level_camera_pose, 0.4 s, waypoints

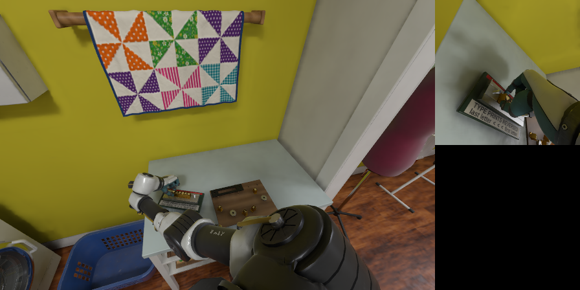R -225 717 514, 29 95 -5, 18 -1 98, 7, tips 15 30 124, 16 59 126, 7 45 63, -10 43 56, -22 42 51. Base. Head -50 39. Camera 771, 0 63 78, 100 0 0
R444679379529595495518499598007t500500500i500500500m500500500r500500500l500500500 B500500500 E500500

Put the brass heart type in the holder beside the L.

R444673379529595495518499598019t500489500i499514499m500498503r500499502l501498503
